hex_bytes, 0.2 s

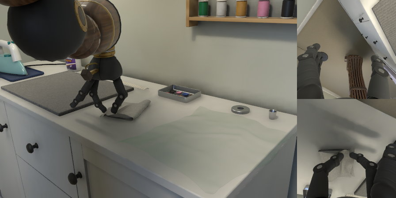R -122 286 731, 0 100 0, -94 0 33, 14, tips 0 -16 145, 23 99 132, 0 15 146, -23 101 130. L -695 84 863, 0 100 0, 100 0 3, 126, tips 0 76 145, 23 -74 147, 0 -74 147, -23 -74 147. Camera 314, -1 34 94, 100 4 0

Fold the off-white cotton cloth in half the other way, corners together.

8027F978E8008007FFE3B8008008008008008008008008008008008007F87FB8028008007FF000800800800800800800800800800800800800
